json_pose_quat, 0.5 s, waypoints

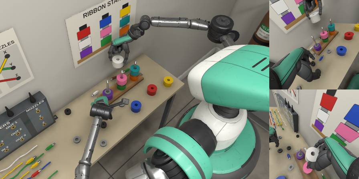R 555 -77 241, -22 30 -93, 82 57 -1, 34, tips 15 13 125, 15 80 125, 7 45 64, -10 42 57, -22 41 52. L 411 114 138, -9 -20 -97, -91 43 0, 31, tips 15 -15 124, 15 -78 125, 6 -44 74, -10 -40 66, -22 -39 60. Base. Camera -38 484 1081, 39 -46 -80, -71 -70 7
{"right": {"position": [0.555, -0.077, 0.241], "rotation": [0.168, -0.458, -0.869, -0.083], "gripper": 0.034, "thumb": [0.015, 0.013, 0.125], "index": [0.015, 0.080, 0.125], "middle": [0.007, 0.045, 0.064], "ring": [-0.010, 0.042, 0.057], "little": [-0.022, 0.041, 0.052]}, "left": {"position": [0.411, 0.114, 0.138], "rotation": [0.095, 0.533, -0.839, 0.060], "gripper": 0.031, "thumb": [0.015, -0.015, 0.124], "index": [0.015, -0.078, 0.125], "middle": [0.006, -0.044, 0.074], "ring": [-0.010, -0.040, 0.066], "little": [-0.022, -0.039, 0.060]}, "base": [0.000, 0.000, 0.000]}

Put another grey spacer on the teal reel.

{"right": {"position": [0.563, -0.031, 0.198], "rotation": [0.166, -0.458, -0.869, -0.086], "gripper": 0.018, "thumb": [0.016, 0.021, 0.123], "index": [0.016, 0.072, 0.125], "ring": [-0.010, 0.041, 0.058], "little": [-0.021, 0.040, 0.052]}, "left": {"position": [0.359, 0.193, 0.083], "rotation": [0.078, 0.549, -0.831, 0.047], "middle": [0.006, -0.044, 0.075], "little": [-0.021, -0.039, 0.060]}}
